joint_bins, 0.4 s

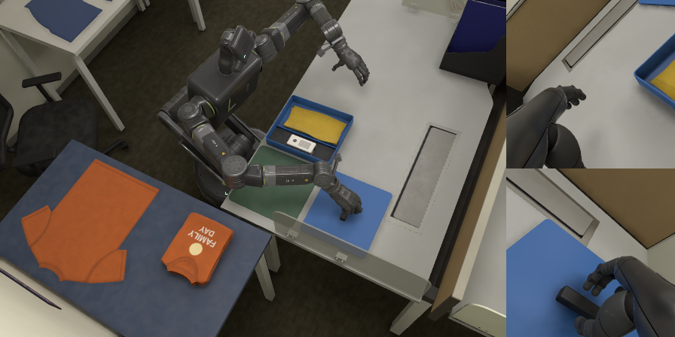R joints 110 20 -96 60 76 -57 35, 748 -105 48, 0 0 -100, 98 19 0, 38, tips 15 20 124, 24 73 125, 6 73 126, -10 40 66, -21 39 60. L joints 128 93 -91 131 80 -78 38, 429 372 127, 0 0 -100, -100 -1 0, 96, tips 15 25 115, 21 -118 116, 4 -119 117, -12 -119 114, -28 -116 93. Torso joints 119. Base. Camera 1050 -763 1561, -40 33 -86, 76 63 -11

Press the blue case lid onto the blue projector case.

122 128 127 128 124 133 130 100 128 128 128 128 128 128 128 128 128 128 128 128 128 128 128 128 128 128 128 128 128 128 255 128 128 128 128 128 128 128 128 128 128 128 128 128 128 128 128 128 128 128
